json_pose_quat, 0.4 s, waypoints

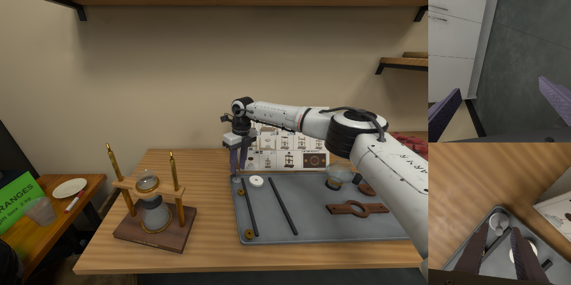R 598 -345 955, 0 0 -100, 17 -99 0, 37. L -319 -28 602, -19 -84 -50, -20 54 -82, 128. Base. Head -24 30. Camera 153 -38 1381, 79 -36 -50, -41 -91 0
{"right": {"position": [0.598, -0.345, 0.955], "rotation": [0.002, 0.997, 0.083, 0.001], "gripper": 0.037}, "left": {"position": [-0.319, -0.028, 0.602], "rotation": [0.135, 0.042, -0.866, 0.479], "gripper": 0.128}, "base": [0.000, 0.000, 0.000], "head": [-0.425, 0.520]}

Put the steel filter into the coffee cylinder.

{"right": {"position": [0.598, -0.345, 0.948], "rotation": [0.002, 0.997, 0.083, 0.002], "gripper": 0.000}, "head": [-0.423, 0.521]}
